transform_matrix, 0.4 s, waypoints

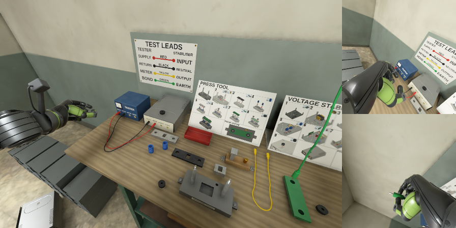R 381 -261 777, 41 87 27, 91 -42 0, 2, tips 18 34 107, 19 56 108, 6 45 62, -10 43 56, -22 41 51. L 498 329 314, 66 -55 -50, -64 -77 -1, 12, tips 17 -28 106, 17 -67 108, 6 -43 74, -10 -40 66, -21 -39 60. Base. Camera 108 8 602, 80 7 -59, 9 -100 0
right matrix: -0.112 0.906 0.408 0.381 -0.243 -0.423 0.873 -0.261 0.963 -0.002 0.268 0.777; gripper: 0.002; thumb: 0.018 0.034 0.107; index: 0.019 0.056 0.108; middle: 0.006 0.045 0.062; ring: -0.010 0.043 0.056; little: -0.022 0.041 0.051
left matrix: 0.381 -0.642 0.665 0.498 -0.326 -0.766 -0.554 0.329 0.865 -0.005 -0.502 0.314; gripper: 0.012; thumb: 0.017 -0.028 0.106; index: 0.017 -0.067 0.108; middle: 0.006 -0.043 0.074; ring: -0.010 -0.040 0.066; little: -0.021 -0.039 0.060
base: 0.000 0.000 0.000

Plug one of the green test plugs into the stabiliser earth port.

right matrix: -0.112 0.906 0.408 0.380 -0.244 -0.423 0.873 -0.261 0.963 -0.002 0.268 0.777; gripper: 0.000; thumb: 0.019 0.039 0.104; index: 0.020 0.050 0.105; middle: 0.007 0.044 0.063; ring: -0.010 0.044 0.056; little: -0.021 0.041 0.051
left matrix: 0.382 -0.642 0.665 0.498 -0.326 -0.766 -0.553 0.329 0.865 -0.006 -0.502 0.314; gripper: 0.013
